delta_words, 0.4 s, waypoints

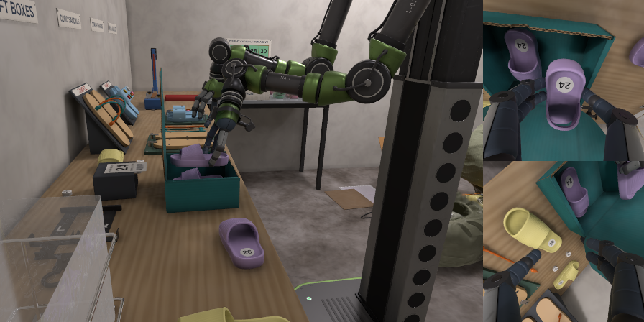R -127 247 1149, -34 83 -44, -28 -53 -80, 68, tips 0 -43 145, 12 42 146, -12 42 147. L -76 295 886, -36 93 -7, 20 0 -98, 49, tips 0 34 146, 12 -32 147, -12 -33 146. Base. Camera 428, 1 33 95, 100 -2 0

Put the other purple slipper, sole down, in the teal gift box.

R right 0 open 1t500500500i500500500m500500500 L left 8 down 6 away 16 cw 2 tipright 1 close 15t500494499i500504499m500505499 B500500500
